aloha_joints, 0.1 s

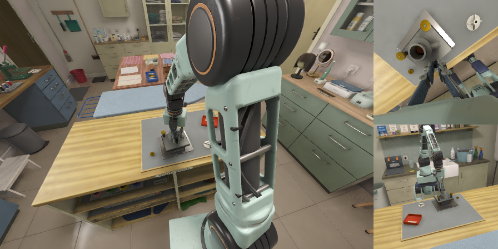R joints -20 17 -6 115 3 47 31, 439 105 126, 0 1 -100, -32 -95 -1, 12. Torso joints 368. Base. Camera 1 122 649, 71 -11 -69, -16 -99 0
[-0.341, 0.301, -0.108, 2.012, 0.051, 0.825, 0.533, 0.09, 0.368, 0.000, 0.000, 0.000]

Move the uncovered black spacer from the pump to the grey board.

[-0.341, 0.269, -0.109, 1.986, 0.047, 0.888, 0.537, 0.06, 0.368, 0.000, 0.000, 0.000]
